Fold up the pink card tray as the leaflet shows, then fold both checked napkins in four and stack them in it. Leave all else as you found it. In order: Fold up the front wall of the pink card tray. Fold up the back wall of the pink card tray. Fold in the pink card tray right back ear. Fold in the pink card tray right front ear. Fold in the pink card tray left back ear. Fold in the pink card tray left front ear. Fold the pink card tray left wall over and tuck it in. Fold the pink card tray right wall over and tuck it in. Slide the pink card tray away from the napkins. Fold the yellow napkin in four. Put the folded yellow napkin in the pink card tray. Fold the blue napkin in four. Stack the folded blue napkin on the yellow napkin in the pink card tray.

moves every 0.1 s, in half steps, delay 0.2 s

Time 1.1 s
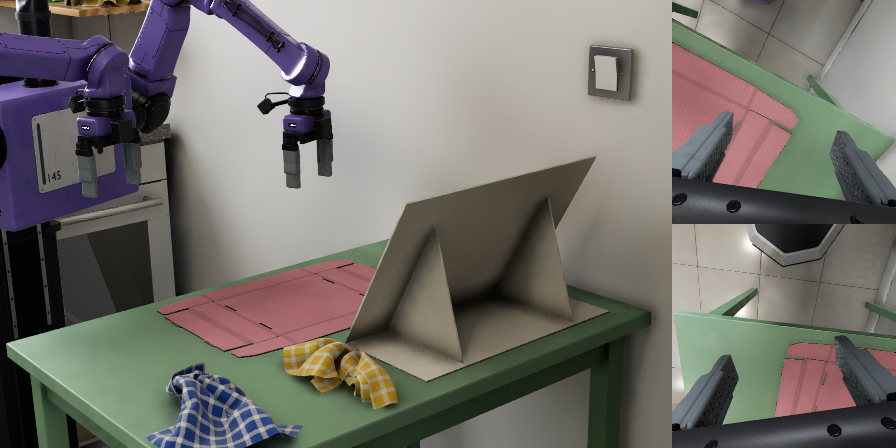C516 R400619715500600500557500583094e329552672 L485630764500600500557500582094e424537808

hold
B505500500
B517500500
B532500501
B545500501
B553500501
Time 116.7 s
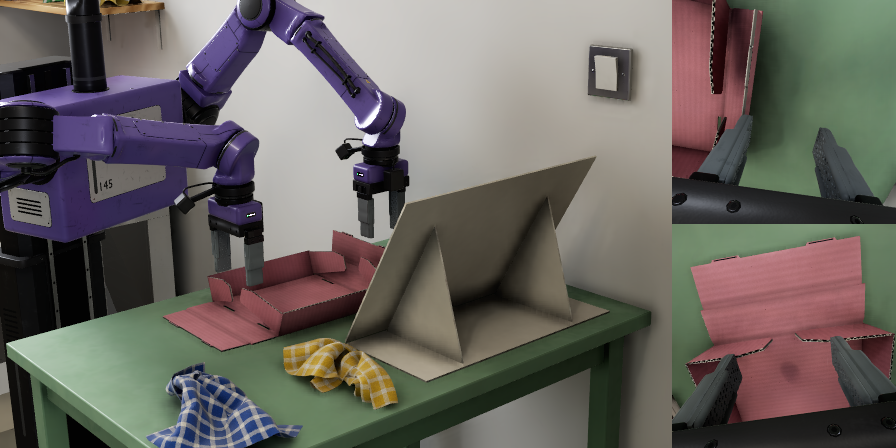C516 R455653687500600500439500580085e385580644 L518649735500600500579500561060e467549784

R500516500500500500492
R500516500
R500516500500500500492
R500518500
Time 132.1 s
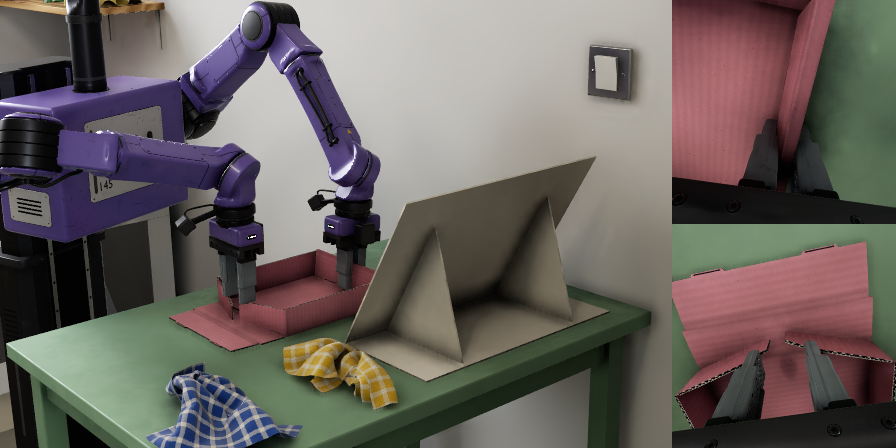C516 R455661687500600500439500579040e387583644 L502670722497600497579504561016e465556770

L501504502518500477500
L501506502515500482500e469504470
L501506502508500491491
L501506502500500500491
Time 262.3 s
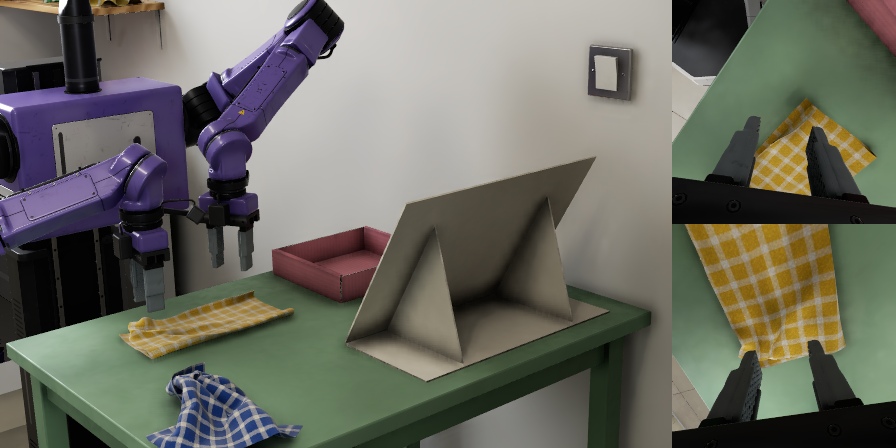C516 R422656667500600500541500409049e343620647 L450656713500600501595500468049e489557773

R532498475500546500500e526492502 L491500492500466500500
R530498475498544501500 L491500492500468500500
R530500477498544501500 L489500493500468500500
R529500480500544500503 L489500493498468501503
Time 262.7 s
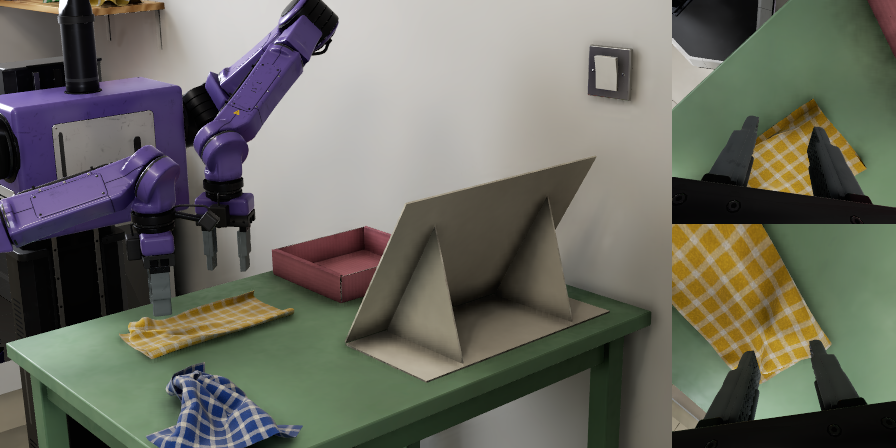C516 R427655663500600501518501402049e347618647 L448656711500600501599500486049e486554770

R532500487500544500500 L487500487497466499500
R532502496501544502500e531488504 L484502484496466499500
R534502506501544504500e540488508 L480502477495466497500
R534504512502544506500 L477504474493468498500e472486473
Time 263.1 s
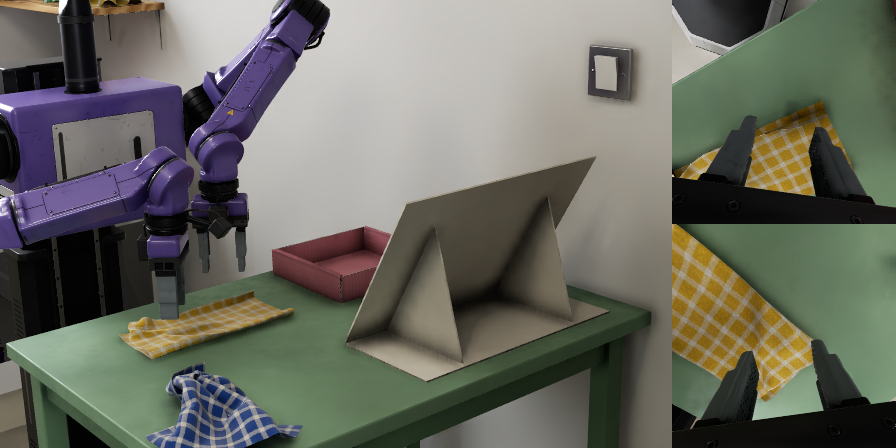C516 R433656660499600501490501400052e352616647 L446656709500600500600500506052e481551767

R535504516502544506500 L476504472493466498500
R537504517504544505500 L474504473493466498500
R537504517504544505500 L474504473493466498500
R535504518504544507500 L474504473491466497500
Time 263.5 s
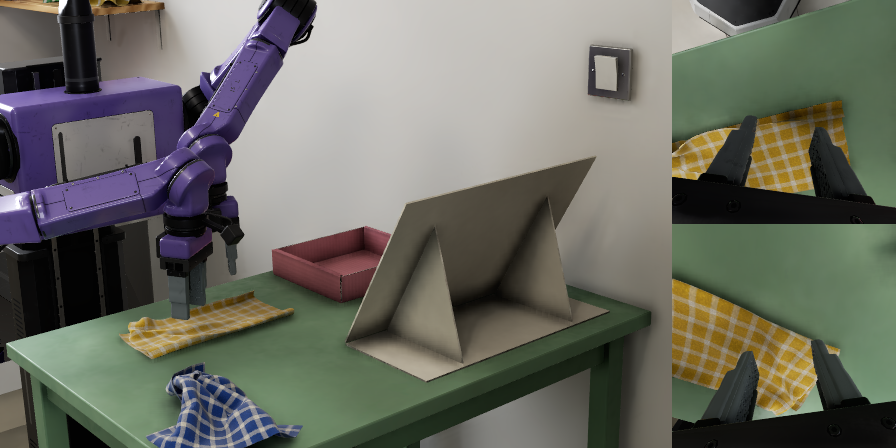C516 R439657663495600503464501407052e359613649 L442657705502600496596499527052e475548762

R535504518503544508500e541486516 L477504474491466497500
R535504518502544506500e539490516 L477504474491466499500
R535504518502544506500e537490517 L477504474493466498500
R534504518504542505500e533492516 L479506473493468498500
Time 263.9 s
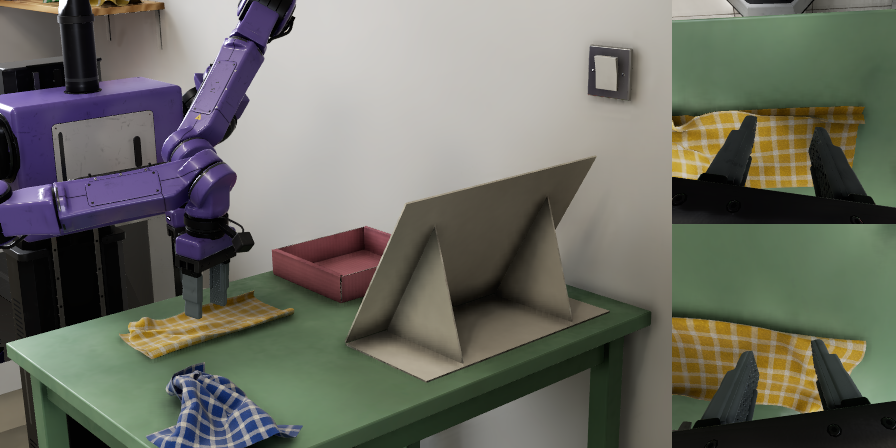C516 R445657666492599507440501420052e367610651 L438657700506600492588499547052e466545757

R526512521504534505500 L483512474495474497500
R516518522503524503500 L491520473496482499500
R506526523501514502500 L500526475
R497530524500506500500 L504530475498496501500e498520469
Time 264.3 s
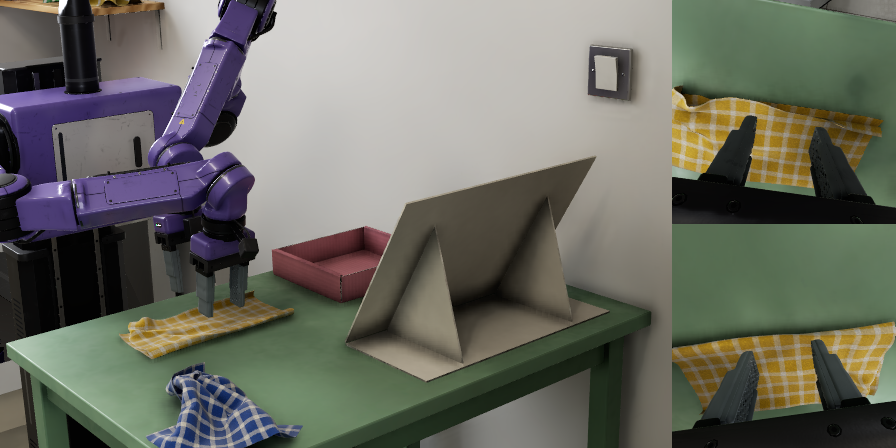C516 R450659669491599511424500435052e372609654 L435659695509599490579499561052e459545752

R494526519 L504524482
R496516512 L504516488
hold
R499502503
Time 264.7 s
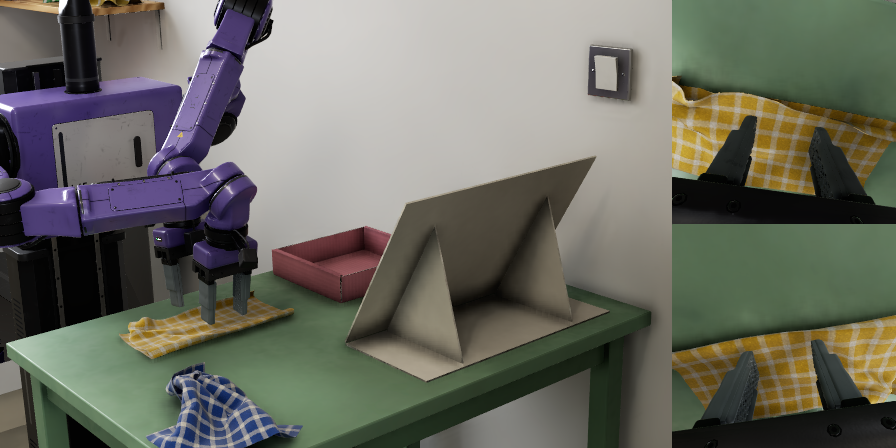C516 R450664673491599511422500438052e372611654 L435664692508599490578500563052e458548747

L500500500
hold
hold
R498502501 L498502501
R497508499 L497506499
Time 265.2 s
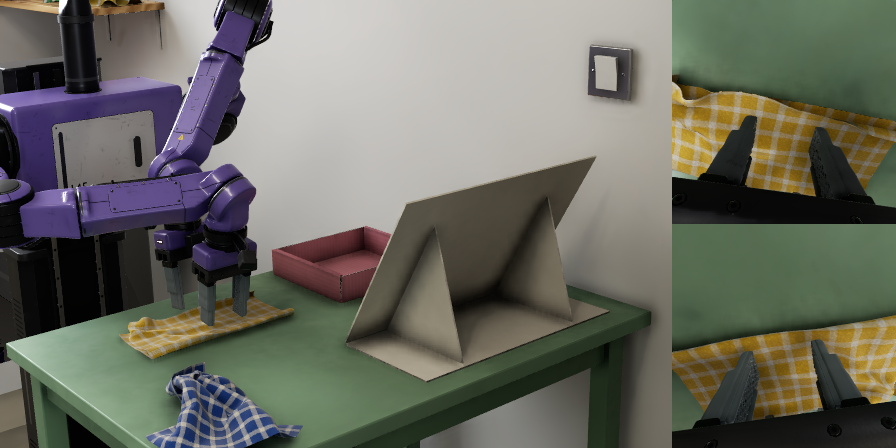C516 R450664673491599511422500437052e372611654 L436664691508599490578500563052e458548747

R495516497 L495516497
R492524496 L494524496
R492526496 L494528496
R495524497e496520501 L495524497
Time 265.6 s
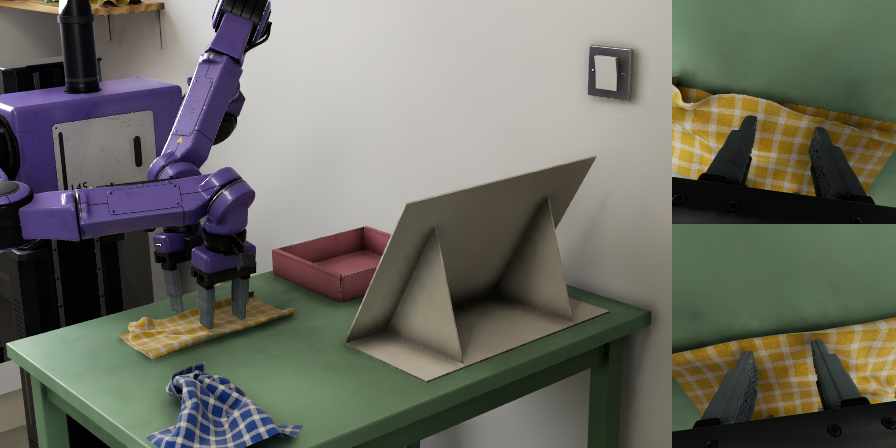C516 R449666673491599511422500438052e371613654 L435666691509599490578500563052e457549745

R497518499 L497516499
R500512500 L500510500
hold
hold
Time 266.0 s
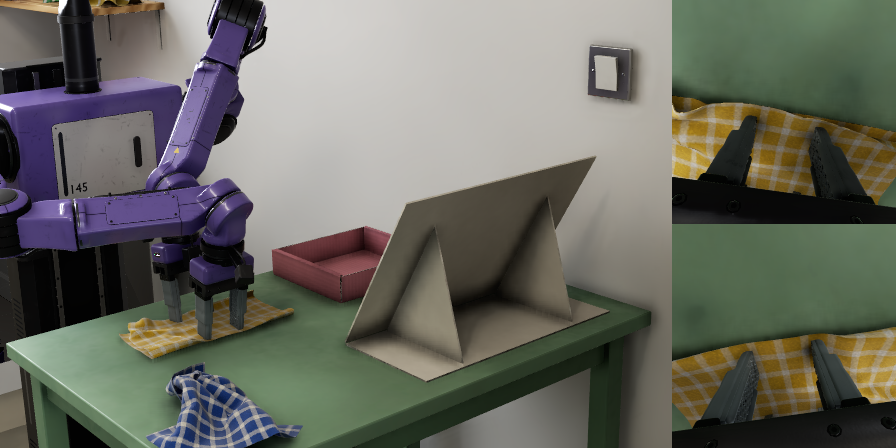C516 R448670672491599511422500437052e370615654 L434670691508599490578500563052e456550743

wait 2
R500502500 L500502500
R500504500500500500490 L500504500500500500490
R499508503500500500490 L500504500500500500490
R499508503500500500490
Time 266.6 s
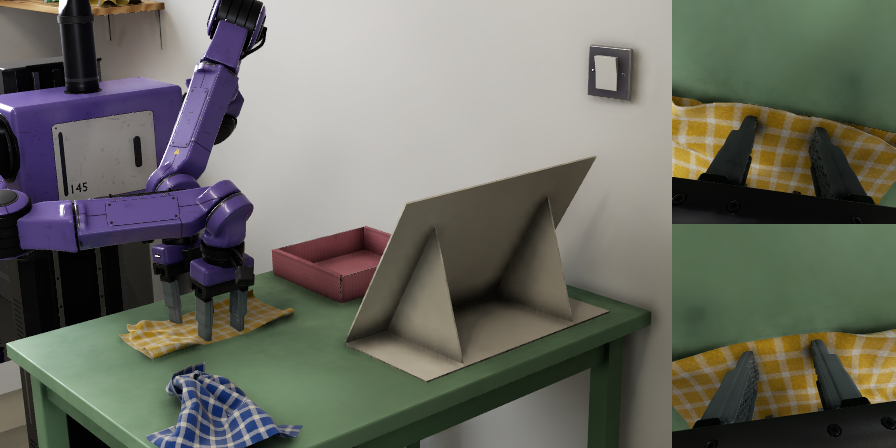C516 R448670672491599511422500437052e370616654 L434670691508599490578500563052e456551742

L500506500
R500508500 L502506499500500500492
hold
R500508500501500502490 L502506499500500500492
